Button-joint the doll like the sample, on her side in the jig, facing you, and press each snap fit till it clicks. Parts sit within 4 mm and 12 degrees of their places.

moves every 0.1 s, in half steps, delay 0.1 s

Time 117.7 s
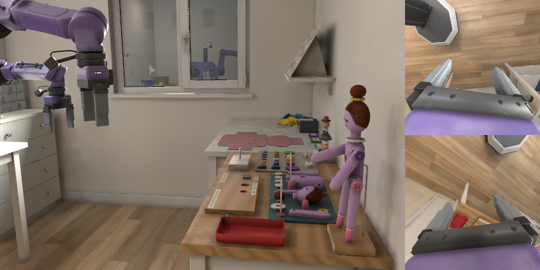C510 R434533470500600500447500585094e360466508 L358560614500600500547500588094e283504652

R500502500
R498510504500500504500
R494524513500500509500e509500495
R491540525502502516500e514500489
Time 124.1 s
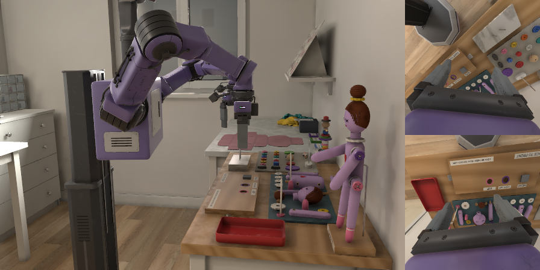C510 R530560525500600500512500599094e474483466 L534560610500600500589500546094e489504686

B548497451
B538498462
B528498472
R495496502 L492496503 B517499485
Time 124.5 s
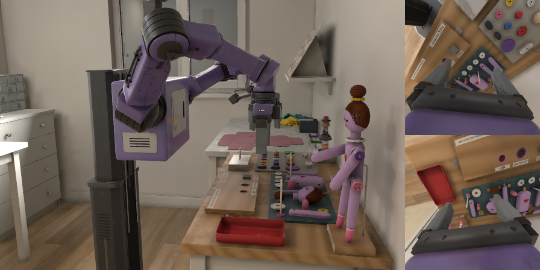C510 R542560509500600500526500597094e478483458 L558560593500600500594500533094e525504673

R496496505
R498498505
L496498505
hold
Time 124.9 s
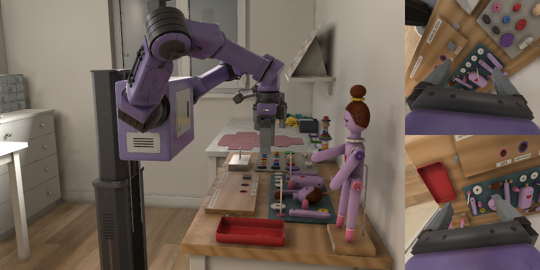C510 R543560508500600500527500596094e480483457 L560560592500600500595500532094e531504670

hold
hold
hold
hold
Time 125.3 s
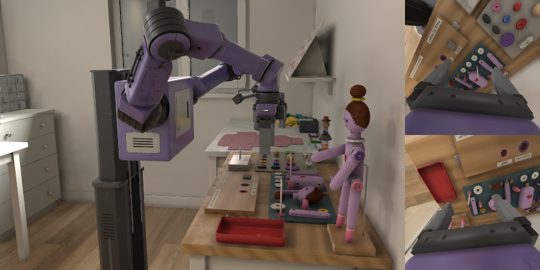C510 R543560508500600500527500596094e480483457 L560560591500600500595500532094e532504670

hold
hold
R511510496500500500460 L509508489500500500460 B500500500
R521524492500500500460 L521518477500500500460
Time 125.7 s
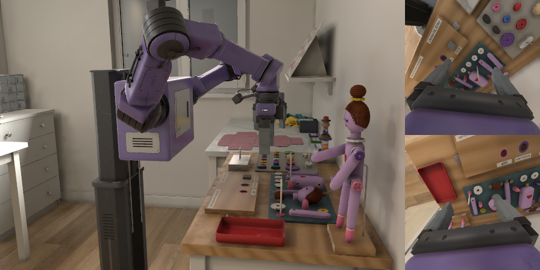C510 R543560508500600500527500596094e480483457 L560560591500600500595500531094e532504670

R543548482500500500460 L545536454500500500460
R564570474500500500477 L564552435500500500466
R580586468e569544507 L572562423500498500500e556522418
R587594467e575552509 L568564427e551530420
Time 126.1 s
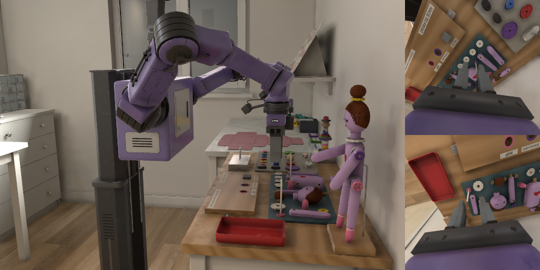C510 R551569505500600500527500596032e485486458 L568567583500600501595500531021e537504663

R590596466e575560514 L548552447
R587596467e572562519 L528536471
R579592470e566564519 L512518488
R569584474499498497500
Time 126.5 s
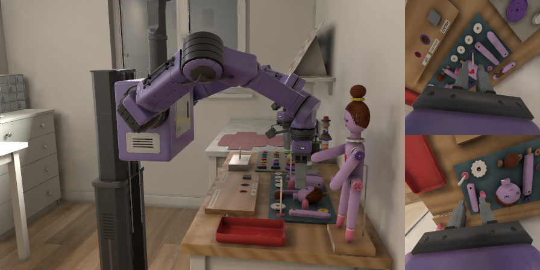C510 R567587498499600500527500596032e499496460 L576575574499600501595500532021e545509651

R550566481
R529546489
R513522495
hold
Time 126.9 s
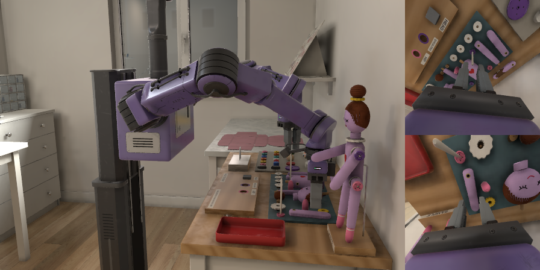C510 R575598495500600500526500596032e507504463 L577576573500600500595500532021e545509650

hold
hold
hold
R499508502 L500510500
R498518504 L500522500
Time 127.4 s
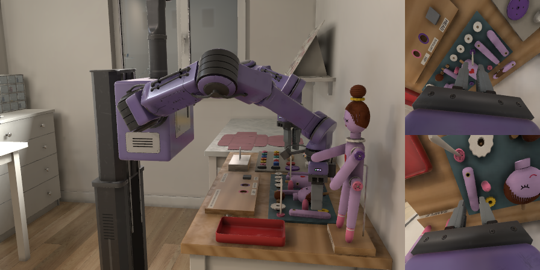C510 R576598495500600500526500596032e508505463 L576576573500600500595500532021e545509651

R498534504 L500544500
R499542502 L500560500
R499536502 L500576500e511536494
R499524502 L500578500e511540494
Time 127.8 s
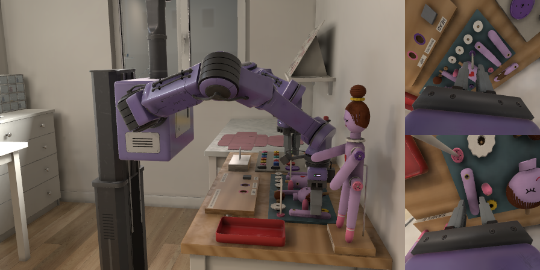C510 R575603496500600500526500596032e509507464 L576582574500600500595500532021e546512650

R500510500 L498576499e511544496
R500504500 L497566501e508536497
L498548499
L500528500
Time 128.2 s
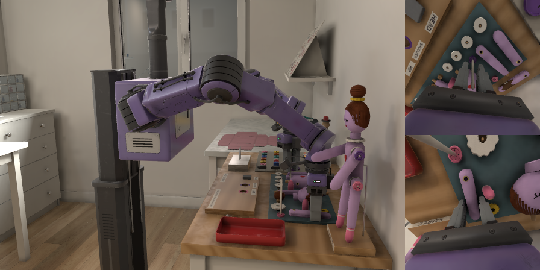C510 R575606496500600500526500596032e510508464 L576596573500600500595500532021e548519649

L500512500
hold
hold
hold
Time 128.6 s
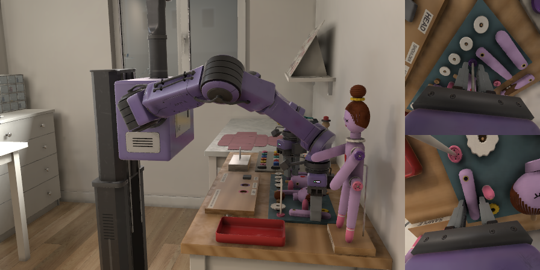C510 R575606496500600500526500596032e510508465 L576600573500600500595500532021e548521649

L500500500500500500479
hold
hold
hold
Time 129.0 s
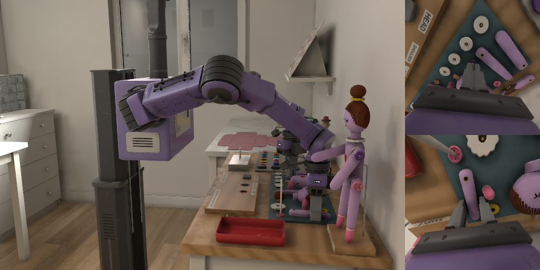C510 R575606496500600500526500596032e510508465 L576600573500600500595500532004e548521649

L500494500
L498486499
L483472494500504500500
L460458487500508500500
L428456474500514500500
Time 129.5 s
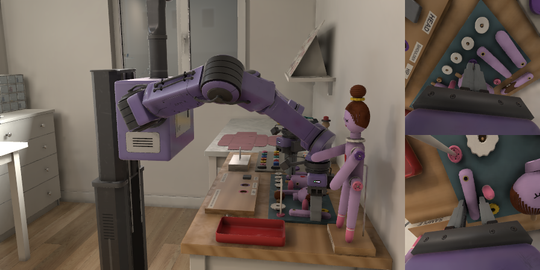C510 R576606496500600500526500596032e510508465 L575597573500600500595500531004e548519649

L398466463500518500500e498474490
L376478458499522502500e501480478
L367486454499524502500e504482467
L373490456501522503500e505478459
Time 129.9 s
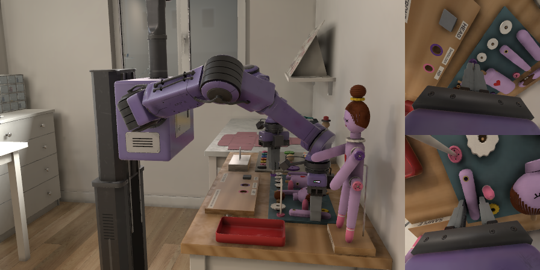C510 R575606496500600500526500596032e510508465 L557591567500600500598500520004e547514648

L383494459502520501500e508482453
L407498467500516500500
L439504479499512502500
L469506491
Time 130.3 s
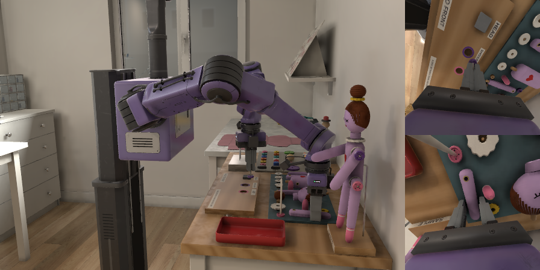C510 R575606496500600500526500596032e510508465 L537590560501600500600499508004e548511640

hold
hold
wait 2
L500506504
L500514509
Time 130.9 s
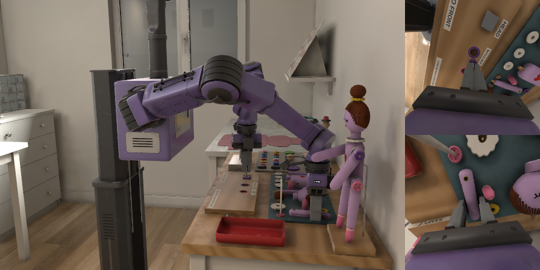C510 R575606496500600500526500596032e510508465 L535591559500600500600500507004e549511638

L499522517
L499526522
L500526520
L498522514499500497500
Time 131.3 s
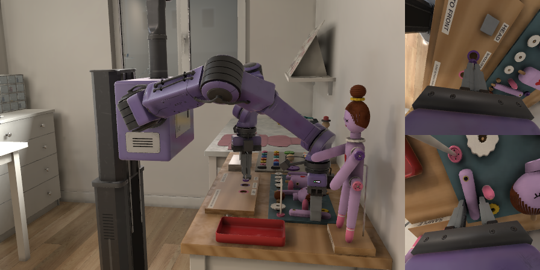C510 R575606496500600500526500596032e510508464 L535594561500600500600500507004e549512640

L499516508e501512507
L498512504e502512505
L499510502
L500508500
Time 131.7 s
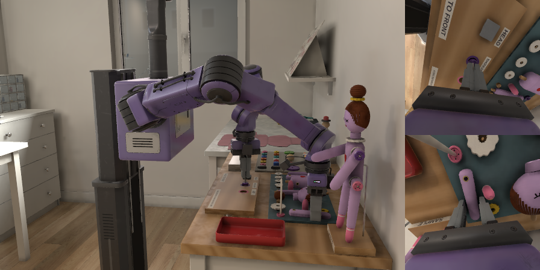C510 R575606496500600500526500596032e510509464 L534597563501600500600499507004e549514641

hold
hold
hold
L500506500
L500510500
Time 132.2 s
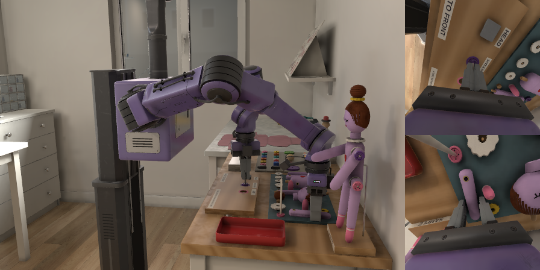C510 R575606496500600500526500596032e510508464 L534598563501600500600499507004e549515641

L500514500
L500518500
L502520501
L501524503
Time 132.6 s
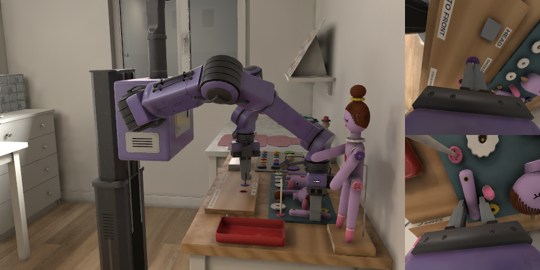C510 R575606496500600500526500596032e510508465 L534599563501600500600499506004e549515641

L501524503
L501524503
L501526503
L501524503
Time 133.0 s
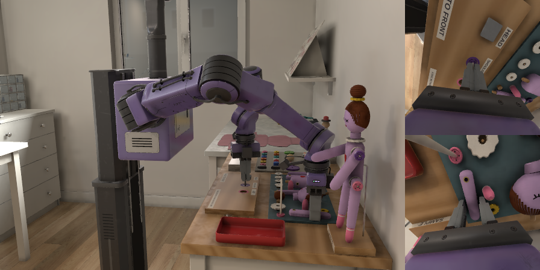C510 R575606496500600500526500596032e510508465 L534600563501600499600499507004e549516641

L501520503
L501516503
L501510503
L501506503
L501502503
hold
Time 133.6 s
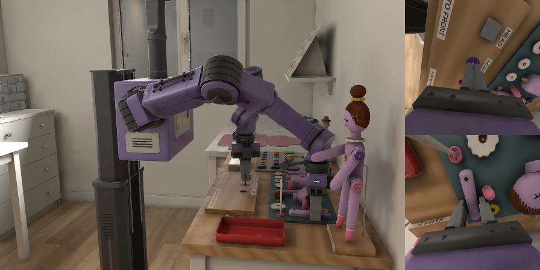C510 R575606496500600500526500596032e510509464 L534600563501600499600499507004e549515641

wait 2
L501500503
L501498503502500501500
Le501504503
hold
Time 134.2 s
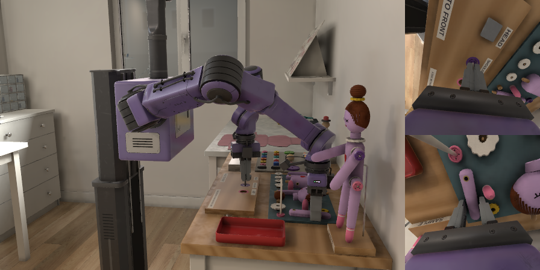C510 R575606496500600500526500596032e510508464 L534600563500600499600500507004e549515641

hold
hold
hold
L499500502500500500500
hold
hold
hold
L500500500
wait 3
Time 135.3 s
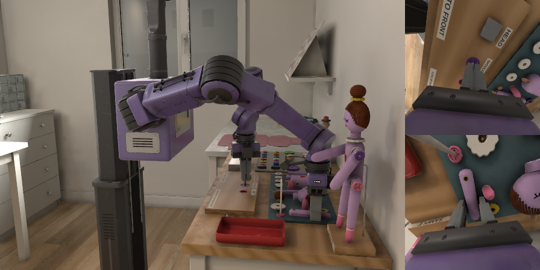C510 R575606496500600500526500596032e510508465 L534600563500600499600500507004e549516641

R500500500500500500468 L500500500500500500520
hold
hold
hold
hold
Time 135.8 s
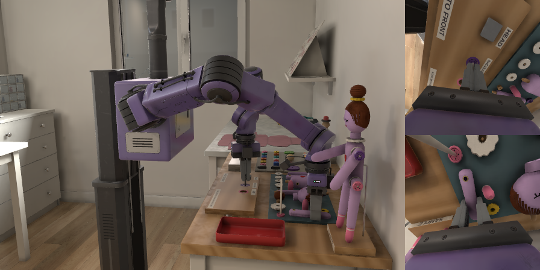C510 R575606496500600500526500596022e510508465 L534600563500600499600500507004e549516641

hold
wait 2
R500498500 L500498500
R500488500 L499490502
R500472500 L499476502
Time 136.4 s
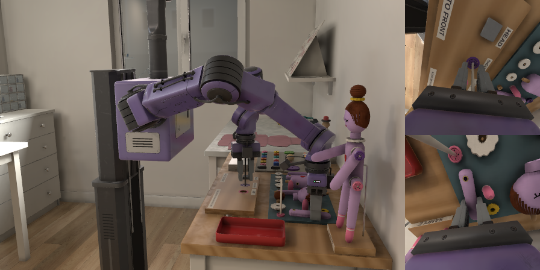C510 R575606496500600500526500596022e510508465 L534599563500600499600500507024e549516641

R500440500 L499446502
R500410500 L502418501e485454515
R499382502e469450495 L503394503e478446519
R497370503499496502500e467450496 L509388510502500501500e475446526
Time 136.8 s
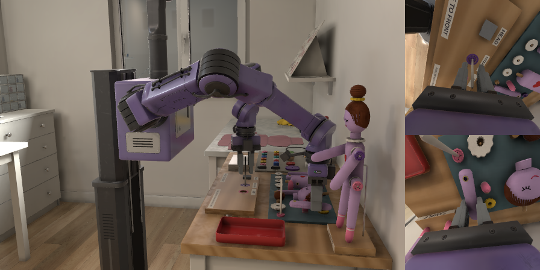C510 R576597496501600500526500596022e508504464 L535591563500600499600500507024e548511643

R491380511501484503500e467456496 L527404527e471460544
R481404522501468503500e473466497 L549430548e472482562
R469442539502444501500e480482491 L571464571e471508579
R461472553502426501500e486496487 L584490586e472526582
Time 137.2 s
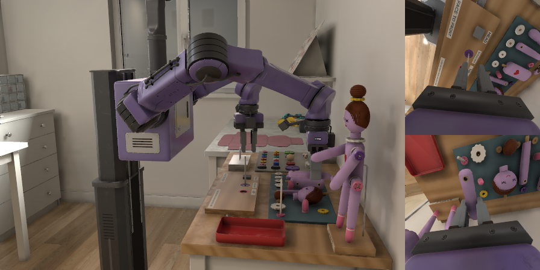C510 R574576497500600500518499598022e502495463 L539574568500600499600500506024e543504650

R453494560502414501500e491508485 L584522586e476540574
R450500563502410501500e495512487 L574546575e483546558
R450502563503410499500e499514488 L558574557e491552540
R451500561503408499500e500514489 L543586541e498550523
